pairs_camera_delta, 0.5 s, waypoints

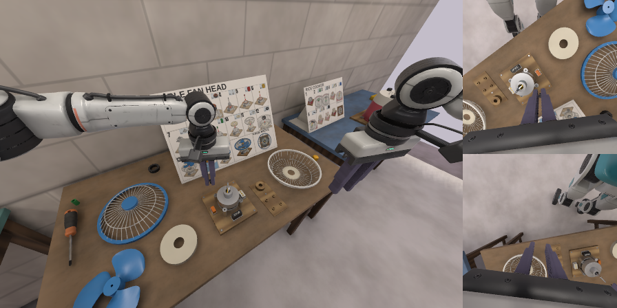R 288 85 405, 0 73 68, -98 14 -15, 28. L -71 89 516, 0 73 69, -99 7 -7, 8. Base. Camera 567, 0 -73 -68

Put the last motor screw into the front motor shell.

R: position x=+0 y=+0 z=+0 | L: position x=+43 y=+70 z=-14 rotation rx=+0.0 ry=+12.0 rz=+11.2 grip=-8 | base forward=+0 left=+0 turn_left=+0.0
